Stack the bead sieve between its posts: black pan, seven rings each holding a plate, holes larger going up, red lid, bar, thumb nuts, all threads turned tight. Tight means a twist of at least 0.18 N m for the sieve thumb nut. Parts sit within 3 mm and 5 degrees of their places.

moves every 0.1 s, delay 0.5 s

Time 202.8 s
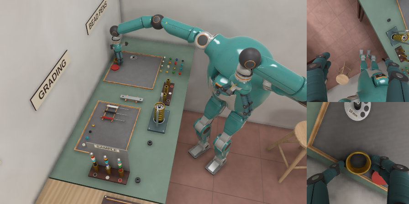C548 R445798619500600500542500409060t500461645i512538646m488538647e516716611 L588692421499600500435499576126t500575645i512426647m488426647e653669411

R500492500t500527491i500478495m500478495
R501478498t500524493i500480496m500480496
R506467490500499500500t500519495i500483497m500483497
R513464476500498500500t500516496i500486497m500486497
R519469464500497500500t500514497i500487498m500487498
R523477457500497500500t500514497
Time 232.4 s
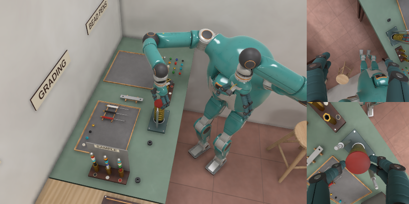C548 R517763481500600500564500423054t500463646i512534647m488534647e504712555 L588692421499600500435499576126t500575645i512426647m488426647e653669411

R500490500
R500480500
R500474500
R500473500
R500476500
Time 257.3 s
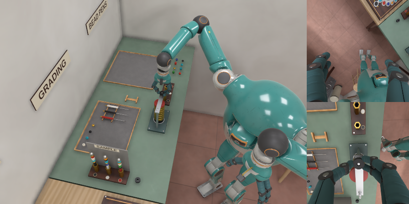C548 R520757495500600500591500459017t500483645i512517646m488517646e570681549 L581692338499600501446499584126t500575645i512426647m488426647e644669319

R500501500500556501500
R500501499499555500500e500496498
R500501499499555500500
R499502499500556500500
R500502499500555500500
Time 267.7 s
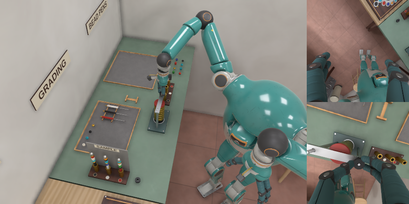C548 R520757495500600500501500600015t500484645i512515646m488518646e571670542 L581692338499600501446499584126t500575645i512426647m488426647e644669319

Rt500516493i500489496m500487495
R501499499500500500500t500499500i500499500m500499500
Rt500498500i500501500m500501500
Rt500497500i500502500m500502500
Rt500497500i500503500m500503500
Rt500497500i500503500
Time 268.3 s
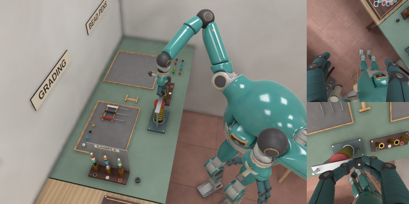C548 R520757495500600500539500592015t500484645i512516646m488518646e572667539 L581692338499600501446499584126t500575645i512426647m488426647e644669319

R500500500m500502500
Ri500502499m500500499
Ri500501499
Rt500498500
R500500500500488500500i500501500
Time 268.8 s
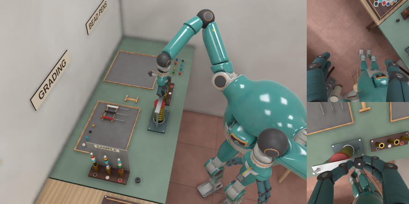C548 R520757495500600500539500592025t500480645i512520646m488523647e572667539 L581692338499600501446499584126t500575645i512426647m488426647e644669319

R501500500500466500500t500498500i500501501m500501501
R501500501500451500500
R501500501500446500500
R501500500500445500500t500499500
R501500501501445500500
R500500501501446500500
R500500501501446499500
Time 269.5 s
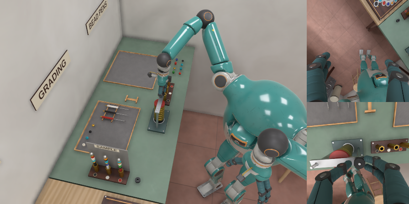C548 R520757494500600500516500599028t500477645i512522646m488523646e572669540 L581692337499600501446499584126t500575645i512426647m488426647e644669319

R500500501500445499500
R500500501500445499500
R500500501500445500500
R500500501500445500500
R500500501500445500500e498509505
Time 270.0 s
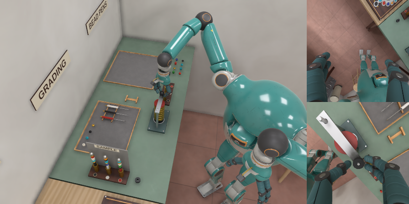C548 R520757495500600500424500565030t500476645i512523646m488524647e571674544 L581692338499600501446499584126t500575645i512426647m488426647e644669319

R500500501501445500500
R499500501501446500500
R499501500500445499500
R499500500500445499500
R499500500500445500500
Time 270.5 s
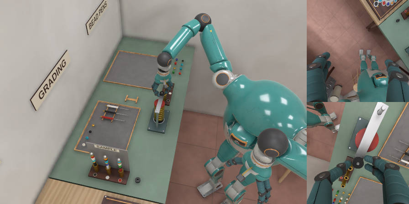C548 R521757495500600500405500469030t500476645i512523646m488524647e571677547 L581692338499600501446499584126t500575645i512426647m488426647e644669319

R500500500501446500500
R500500500501446500500
R499500500500445500500e498507503
R499500500500445499500
R499500500500445500500
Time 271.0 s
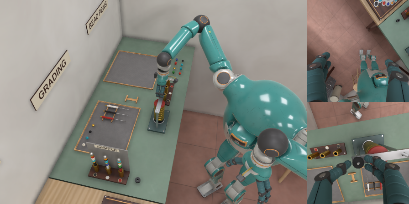C548 R520757495500600500478500402030t500476645i512523646m488524647e570681549 L581692338499600501446499584126t500575645i512426647m488426647e644669319

R500500499500445500500
R500500499501446500500
R500500499501446500500
R500500499500445500500
R500500499500445499500e499506502
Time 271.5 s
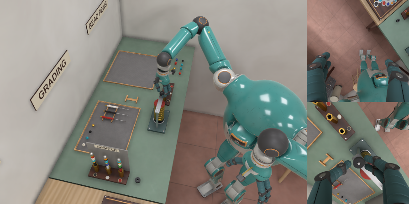C548 R520757495500600500579500439030t500476645i512523646m488524647e569684550 L581692338499600501446499584126t500575645i512426647m488426647e644669319

R500500500500458499500
R500500500500479500500
hold
hold
hold
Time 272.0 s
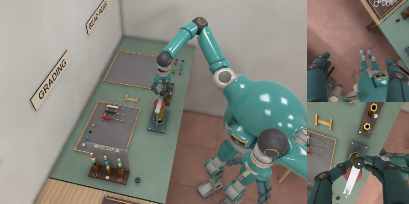C548 R520757495500600500593500536030t500476645i512523646m488524647e568686551 L581692338499600501446499584126t500575645i512426647m488426647e644669319

Rt500508500i500495500m500494500
Rt500509500
Rt500504500i500495500m500494500
Rt500499500i500495500m500499500
Rt500506498i500496499m500494498
R500500500t500520492i500487495m500485494
